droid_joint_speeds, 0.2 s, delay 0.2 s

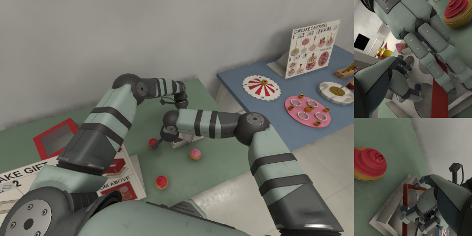R joints 85 -11 78 84 68 43 -41, 456 133 45, 17 -21 -96, 80 59 1, 81, tips 14 3 94, 12 74 95, 4 123 91, -14 117 87. L joints 98 2 22 55 -6 -72 -132, 507 81 29, 1 0 -100, 81 59 1, 25, tips 11 -13 90, 13 -66 90, 5 -37 56, -9 -35 50. Torso joints 784. Base. Head 14 55. Camera 124 16 657, 56 14 -82, 24 -97 0

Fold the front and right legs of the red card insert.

[0.02, -0.02, -0.05, -0.20, -0.16, -0.14, -0.24, 0.00, 0.000, 0.000, 0.000, 0.000, 0.000, 0.000, 0.000, 0.000, 0.000, 0.000, 0.000, 0.000, 0.00, 0.00, 0.00, 0.00, 0.00, 0.00, 0.00, 0.87, 0.000, 0.000, 0.000, 0.000, 0.000, 0.000, 0.000, 0.000, 0.000, 0.000, 0.000, 0.000, 0.000, 0.000, 0.000, 0.00, 0.00, 0.00]
